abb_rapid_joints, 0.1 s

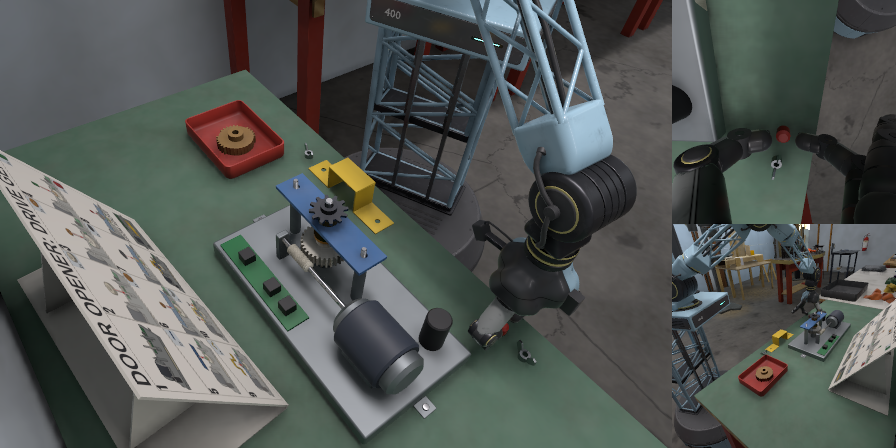R joints -6 54 36 94 -41 47 -95, 680 367 14, 0 0 -100, -91 42 0, 28, tips 0 -27 158, 30 122 160, 0 24 160, -30 124 157. Torso joints 495. Camera 1167 286 676, -61 -26 -75, -46 89 7
MoveAbsJ [-5.9,53.7,36.3,93.6,-40.7,46.7,-95.0], vmax, fine, tool0;
g_MoveTo 27.9;
Set_thumb [0.0,-26.9,158.2];
Set_index [30.3,121.9,159.5];
Set_middle [0.0,24.2,160.2];
Set_ring [-30.3,124.4,157.2];
Set_torso [495.2];

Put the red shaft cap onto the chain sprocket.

MoveAbsJ [-6.2,54.2,35.9,93.7,-41.2,45.9,-94.7], vmax, fine, tool0;
g_MoveTo 28.1;
Set_thumb [0.0,-27.6,158.3];
Set_index [30.3,125.9,155.6];
Set_middle [0.0,24.4,160.1];
Set_ring [-30.3,124.3,157.3];
